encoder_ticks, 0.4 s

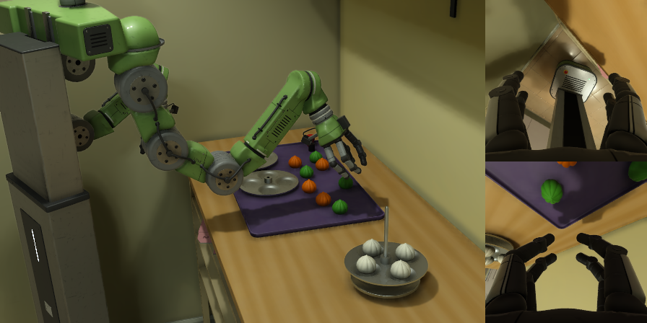R joints 20 14 28 95 102 142 67, 536 -458 981, 25 -47 -85, 90 43 3, 33, tips 19 -25 147, 18 24 147, -18 24 147, -18 -24 147. L joints -1 -59 90 86 109 160 -142, 344 193 901, 0 0 -100, 31 -95 0, 126, tips 18 74 147, 18 -74 147, -18 -74 147, -18 74 147. Torso joints 673. Base. Camera -632 -1531 1663, 55 74 -38, 78 -62 -6
2274,2209,2368,3125,3210,3667,2810,33,19,-25,147,18,24,147,-18,24,147,-18,-24,147,2037,1381,3072,3021,3294,3867,435,126,18,74,147,18,-74,147,-18,-74,147,-18,74,147,673,0,0,2048

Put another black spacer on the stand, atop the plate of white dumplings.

2152,2259,2320,3097,3260,3597,2867,33,19,-25,147,18,24,147,-18,25,147,-18,-25,147,2038,1381,3071,3022,3294,3867,435,126,18,74,147,18,-74,147,-18,-74,147,-18,74,147,673,0,0,2048
